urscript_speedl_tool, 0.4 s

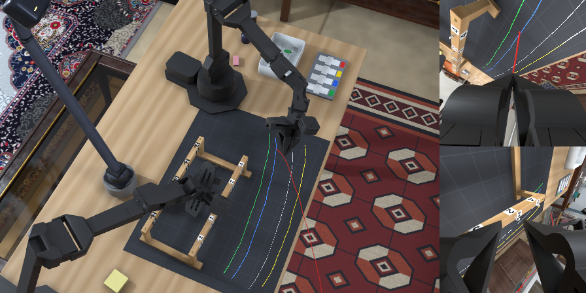R 5 1334 666, 55 72 43, 36 -67 65, 30. L 196 1319 768, -16 78 -61, 93 33 18, 0. Camera 1469, 0 86 51, 100 0 0

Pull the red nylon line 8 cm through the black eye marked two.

speedl(in_tool([0.000, 0.000, 0.000, 0.00, 0.00, 0.00]), a=5) # right
rq_move(137) # right
speedl(in_tool([-0.068, -0.073, 0.095, 0.09, 0.01, -0.94]), a=5) # left
rq_move(255) # left
